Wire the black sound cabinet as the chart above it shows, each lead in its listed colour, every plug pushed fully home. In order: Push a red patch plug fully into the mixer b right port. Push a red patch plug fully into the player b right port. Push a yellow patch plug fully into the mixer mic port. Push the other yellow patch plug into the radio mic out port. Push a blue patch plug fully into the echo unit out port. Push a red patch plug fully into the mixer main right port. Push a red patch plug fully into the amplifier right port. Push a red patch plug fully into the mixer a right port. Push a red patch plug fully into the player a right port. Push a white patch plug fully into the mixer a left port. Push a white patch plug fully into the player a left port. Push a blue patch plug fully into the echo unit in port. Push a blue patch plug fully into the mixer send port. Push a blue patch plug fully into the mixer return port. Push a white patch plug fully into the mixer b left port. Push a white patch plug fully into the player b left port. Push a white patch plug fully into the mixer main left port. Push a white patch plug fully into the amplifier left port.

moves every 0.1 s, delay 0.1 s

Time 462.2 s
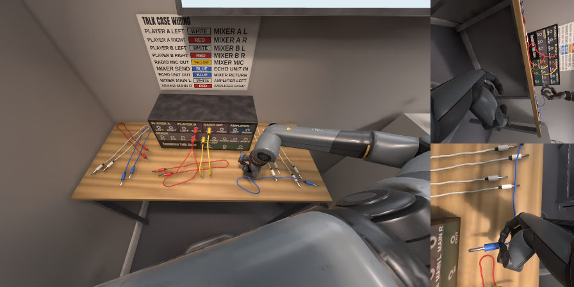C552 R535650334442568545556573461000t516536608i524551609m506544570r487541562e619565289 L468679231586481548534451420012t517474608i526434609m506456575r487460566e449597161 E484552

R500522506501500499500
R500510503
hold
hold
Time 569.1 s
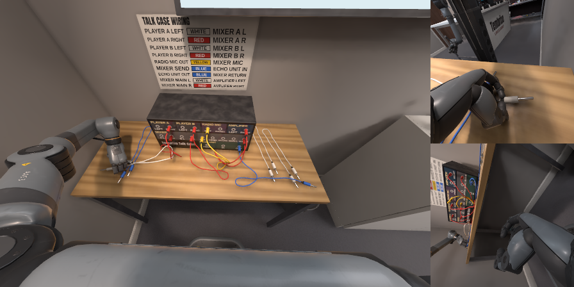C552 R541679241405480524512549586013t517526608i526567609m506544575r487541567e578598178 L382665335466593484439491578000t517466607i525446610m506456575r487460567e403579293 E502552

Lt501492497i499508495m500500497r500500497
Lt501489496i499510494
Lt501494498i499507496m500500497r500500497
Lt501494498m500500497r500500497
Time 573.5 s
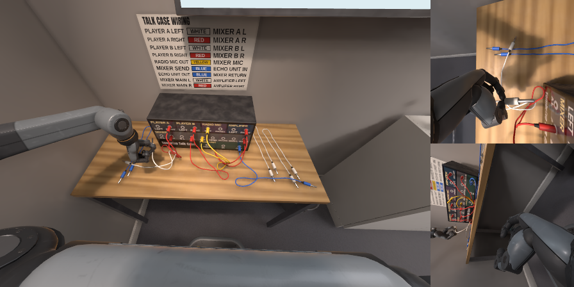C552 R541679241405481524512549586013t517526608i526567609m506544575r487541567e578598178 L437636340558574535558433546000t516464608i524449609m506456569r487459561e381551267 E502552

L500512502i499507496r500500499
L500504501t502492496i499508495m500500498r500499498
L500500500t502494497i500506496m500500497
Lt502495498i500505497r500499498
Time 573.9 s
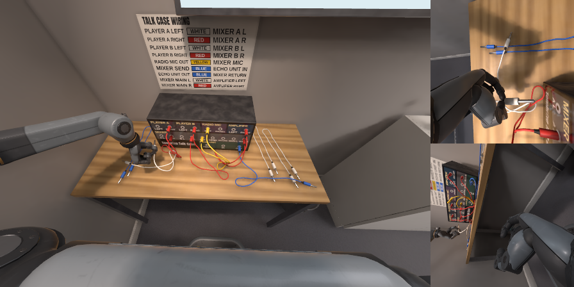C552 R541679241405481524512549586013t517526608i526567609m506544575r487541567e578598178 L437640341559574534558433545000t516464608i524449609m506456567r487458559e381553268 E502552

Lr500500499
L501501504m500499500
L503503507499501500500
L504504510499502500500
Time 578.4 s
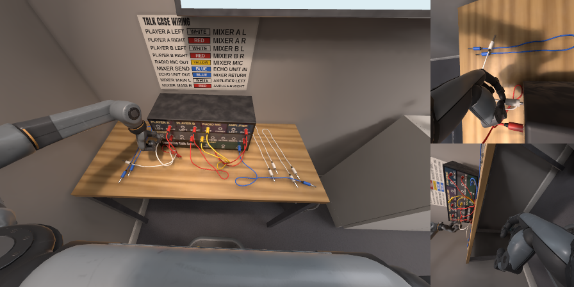C552 R541679241405480524512549586013t517526608i526567609m506544575r487541567e578598179 L438640357558574533559433546000t515463608i524449609m506455564r486457557e387559280 E502552

L500498508
L500498509
L501498510
L501499510501499500500
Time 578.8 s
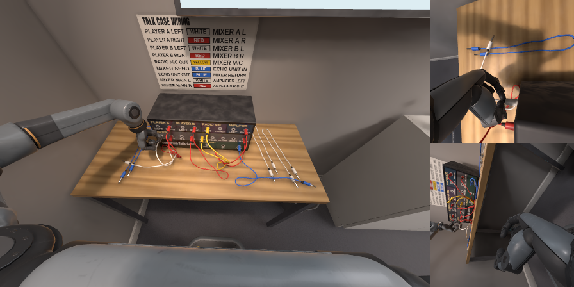C552 R541679241405480524512549586013t517526608i526567609m506544575r487541567e578598179 L438640358559574532559433546000t515463608i524449609m506455564r486457557e387560281 E502552

L500499511
L500498512
hold
hold
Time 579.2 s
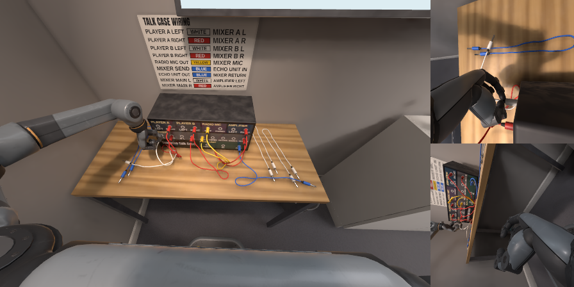C552 R541679241405480524512549586013t517526608i526567609m506544575r487541567e577598179 L438640359558575533559434546000t515463608i524448609m506455564r486457557e388560282 E502552

L500501500t504490494i499510493
L501500497t503498497i500500497m500501504r500502504
L501500497t502507499i501489499m500500506r500502507
Lt502511500i501485500m500502508r500500507
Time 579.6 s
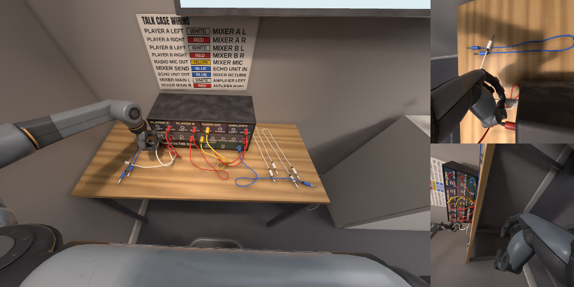C552 R541679240405481524512549586013t517526608i526567609m506544575r487541567e578598178 L438640357558574534558433546000t516463607i524448608m506456566r487458559e387559279 E502552

L499499497t501512501i501485501m500500507r500500506
L497498497t501507501i501493501m500500505r500501504
L491490495t500502500m500499503
L485481489500499501500i500501500
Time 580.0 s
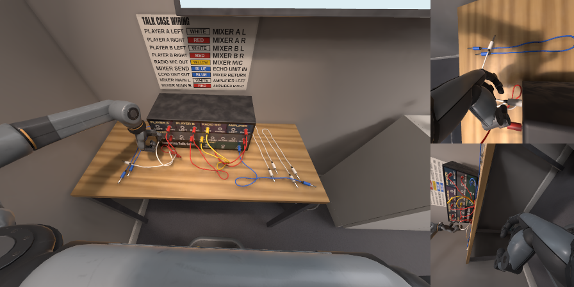C552 R541679241405481524512549586013t517526608i526567609m506544575r487541567e578598178 L437639356558574534559433546013t517474608i526433609m506456574r487459566e386559279 E502552

L483475475498493506500
L486472464496486512500
L490464464494481516500
L493457470491479517500
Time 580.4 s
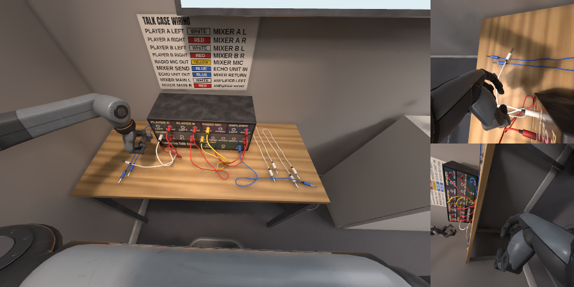C552 R541679241405480524512549586013t517526608i526567609m506544575r487541567e578598179 L429626344540583539558444559013t517474607i526434609m506456575r487460567e382547270 E502552

L492453482489479517500
L486456493487479517500
L473484500486479516500
L461516503485479515500
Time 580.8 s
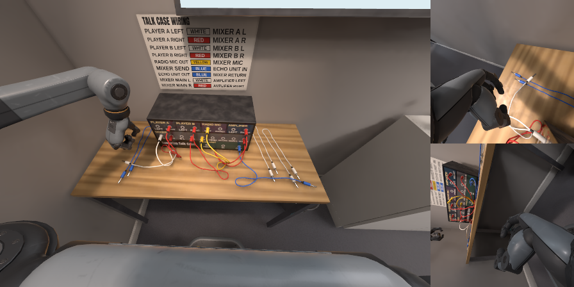C552 R541679241405480524512549586013t517526608i526567609m506544575r487541567e577598178 L421611338507595531547470583013t517474607i526434609m506456575r487460567e384545274 E502552

L457536503484479513500
L459544503485479511500
L465548503490478506500
L472550502496477502500
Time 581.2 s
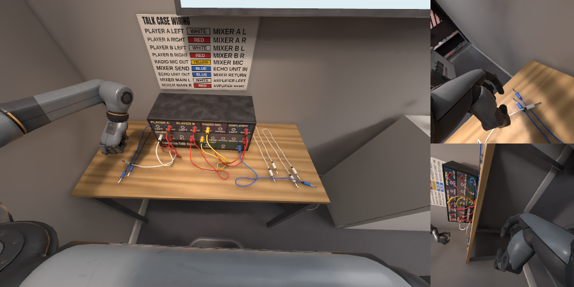C552 R541679241405481524512549586013t517526608i526567609m506544575r487541567e578598178 L405626339487599510525493597013t517474607i526434609m506456575r487460567e388552281 E502552

L483548501500479501500
L492544501501483501500
L498536501501489500500
L501526501501495500500
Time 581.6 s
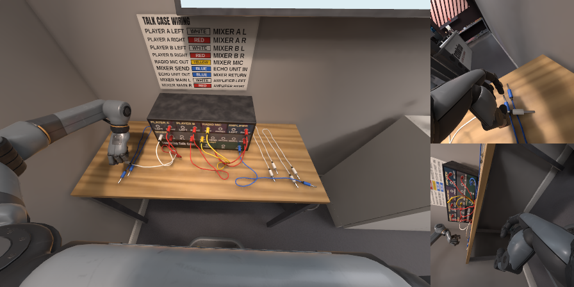C552 R541679241405481524512549586013t517526608i526567609m506544575r487541567e578598178 L398645339484599504496495600013t517474607i526434609m506456575r487460567e392563286 E502552

L501514500501498500500
hold
L500500500500500500500
hold
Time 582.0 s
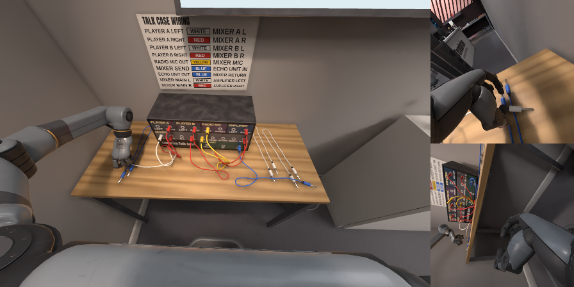C552 R541679241405481524512549586013t517526608i526567609m506544575r487541567e578598178 L398651339484599504493494600013t517474607i526434609m506456575r487460567e393567287 E502552

hold
L501505501499500499500
L501511502498500497500
L500514503498500497500
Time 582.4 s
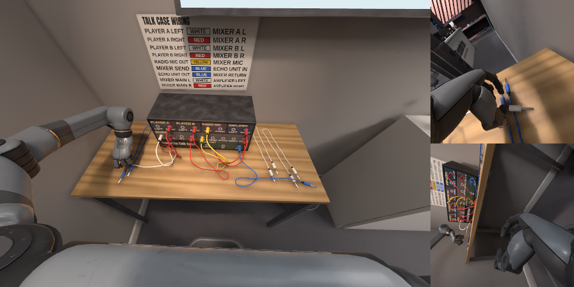C552 R541679241405481524512549586013t517526608i526567609m506544575r487541567e578598178 L399652339485599503493496600013t517474607i526434609m506456575r487460567e394568287 E502552

L500513503498500497500
hold
L501502500
hold
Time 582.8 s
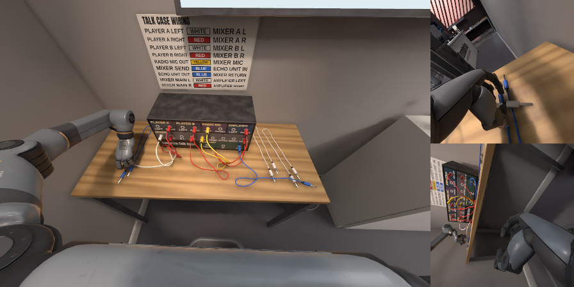C552 R541679241405481524512549586013t517526608i526567609m506544575r487541567e578598178 L399657340489599501493498600013t517474607i526434609m506456575r487460567e397571290 E502552

hold
L500501500
L500504500
L500506500
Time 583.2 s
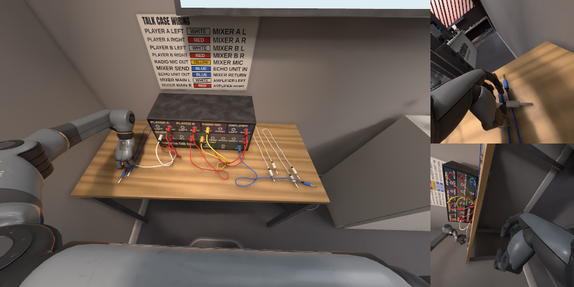C552 R541679241405481524512549586013t517526608i526567609m506544575r487541567e578598178 L399657340489599501493498600013t517474607i526434609m506456575r487460567e397571290 E502552

L501506499
L501505499
L501505499
L501505500
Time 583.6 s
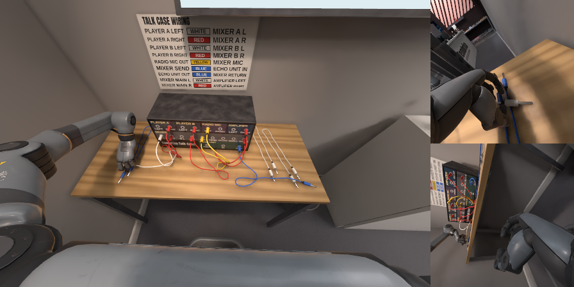C552 R541679241405481524512549586013t517526608i526567609m506544575r487541567e578598178 L399659340489599501493498600013t517474607i526434609m506456575r487460567e398573290 E502552

L501506500
L501504500
hold
hold
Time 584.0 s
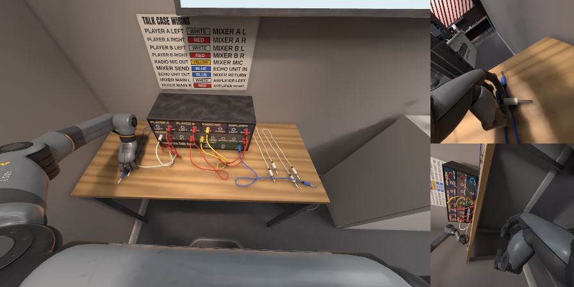C552 R541679241405481524512549586013t517526608i526567609m506544575r487541567e578598178 L400661340489599501493498600013t517474607i526434609m506456575r487460567e399574290 E502552

Lt500497500i500504500
Lt500496500i500505500
Lt500496500
Lt500497500i500505500
Li500505500
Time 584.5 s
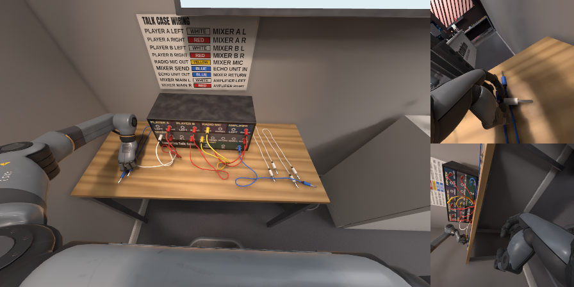C552 R541679241405481524512549586013t517526608i526567609m506544575r487541567e578598178 L400661340489599501493498600007t517470607i525438609m506456575r487460567e398574290 E502552

Lt500498500i500505500
Lt500498500i500505500
Lt500497500i500505500
Lt500496500i500505500
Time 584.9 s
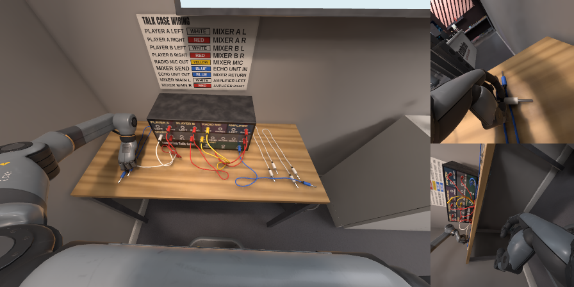C552 R541679241405481524512549586013t517526608i526567609m506544575r487541567e578598178 L400661340489599501493498600001t517468608i525444609m506456575r487460567e398574290 E502552

Lt500499499i500501499
Lt501495497i500504496m500500498r500500498
Lt502490495i499508494m500500497r500500497
Lt502488495i499510494
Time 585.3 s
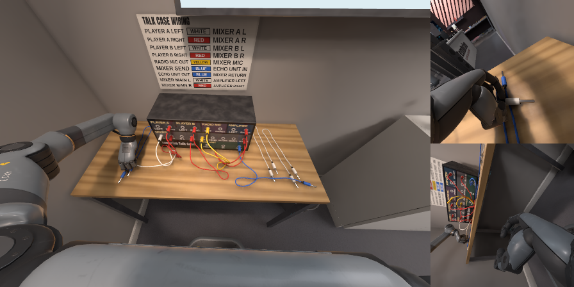C552 R541679241405481524512549586013t517526608i526567609m506544575r487541567e578598178 L400661340489599501493498600000t518464606i524449606m506456573r487460565e398574290 E502552

Lt501493497i499506497m500500497r500500497
Lt501494498i500506498m500500497r500500497
Lt499503503i500497503m500501500r500500499
Lt500498503i500499503m500500504r500500504
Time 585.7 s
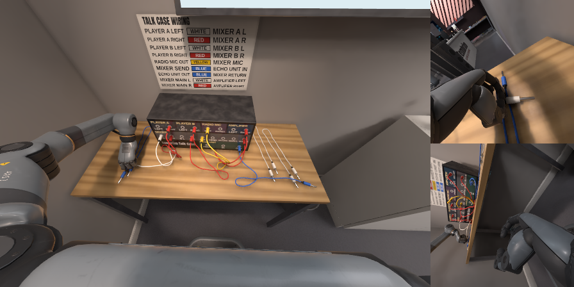C552 R541679241405481524512549586013t517526608i526567609m506544575r487541567e578598178 L400661340489599501493498600000t517461606i524451607m506456570r487460562e398574290 E502552

hold
Lt500496501
Lt500499499i500503498
Lt501494497i500507496m500500498r500500498
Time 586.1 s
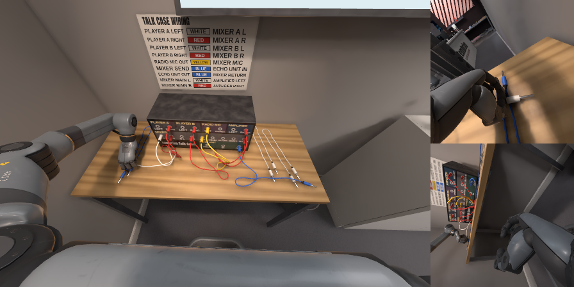C552 R541679241405480524512549586013t517526608i526567609m506544575r487541567e577598178 L400661340489599501493498600000t517460608i524449609m506456574r487460566e398574290 E502552

Lt501495497m500500497r500500497
Lt501497498i500503498
Lt501503500i501495500m500501500r500500501
Lt500511501i501486501m500500503r500500503
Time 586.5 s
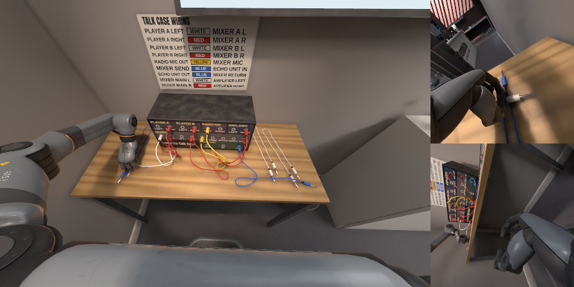C552 R541679241405480524512549586013t517526608i526567609m506544575r487541567e578598178 L400661340489599501493498600000t517460607i524450608m506456572r487460564e398574290 E502552

Lt500513502i501484501m500500503
Li501486501
Lt500505499
Lt500502499i500498500
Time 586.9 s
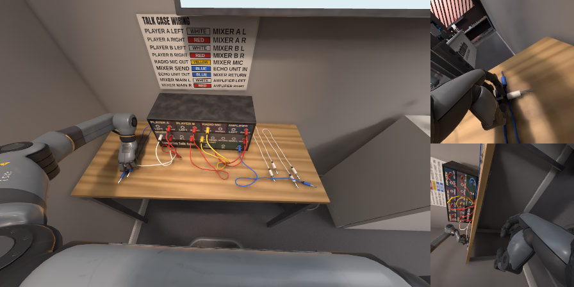C552 R541679241405481524512549586013t517526608i526567609m506544575r487541567e578598178 L400661340489599501493498600011t517473609i526434609m506456575r487460567e398574290 E502552

Li500501500
hold
hold
hold
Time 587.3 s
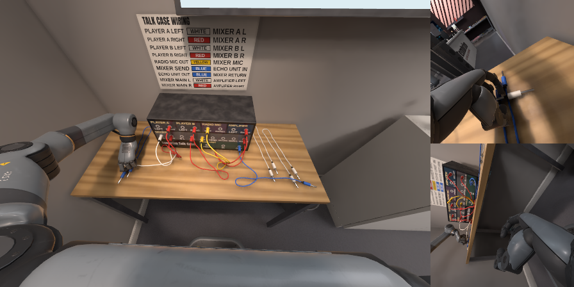C552 R541679241405481524512549586013t517526608i526567609m506544575r487541567e578598178 L400661340489599501493498600012t517474608i526434609m506456575r487460567e398574290 E502552

hold
hold
hold
hold
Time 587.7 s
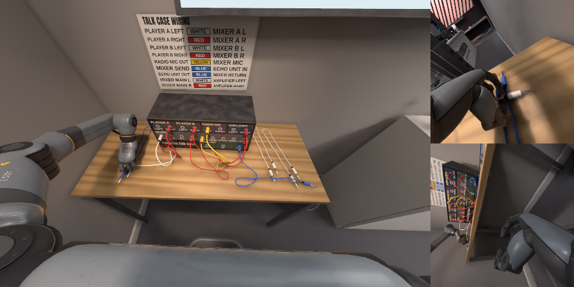C552 R541679241405481524512549586013t517526608i526567609m506544575r487541567e578598178 L400661340489599501493498600012t517474608i526434609m506456575r487460567e398574290 E502552

hold
L500500500500499501500
L501501500500496502500
L501501501501493504500
L501502501502492504500
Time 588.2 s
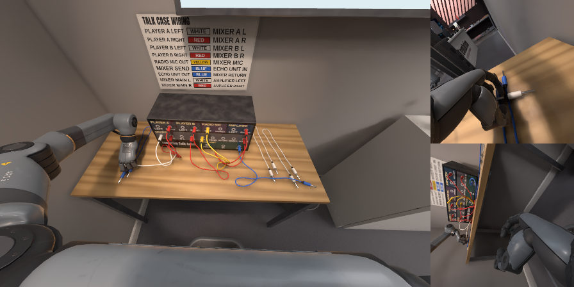C552 R541679241405481524512549586013t517526608i526567609m506544575r487541567e578598178 L400662340487599501489498599012t517474608i526434609m506456575r487460567e399574291 E502552

L502502501502492504500
L502501501501492505500
L501501501501492505500
L501501501501492504500
